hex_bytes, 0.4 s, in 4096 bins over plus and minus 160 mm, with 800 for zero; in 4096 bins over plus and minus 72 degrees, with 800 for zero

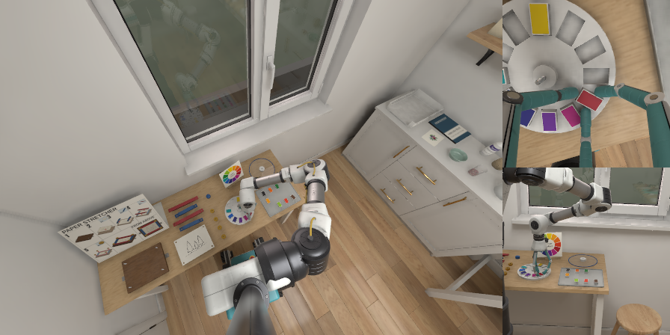R -22 1220 312, 0 100 0, 93 0 -37, 26, tips 0 -19 198, 17 10 199, -18 9 199. Base. Camera 1996, 0 89 46, 100 0 0

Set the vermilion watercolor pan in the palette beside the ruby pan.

85D8707138007FD83BCF58007D980D82B8128027F180F801800800800
